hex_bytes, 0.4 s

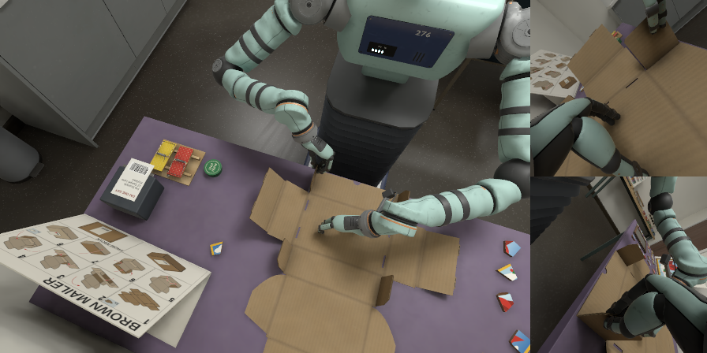R 104 789 376, -8 97 -23, 87 -4 -50, 0, tips 13 29 105, 18 41 105, 3 43 106. L 153 836 210, -2 100 0, 100 2 -10, 76, tips 13 5 104, 18 -84 105, 4 -84 105. Base. Camera 850, -5 91 41, 100 6 0

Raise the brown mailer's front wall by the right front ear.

7398237B38218917FCFF98268DF79B7EE7737C680C7B27DC8008008008008008000E0800800800800800800800800800800800800
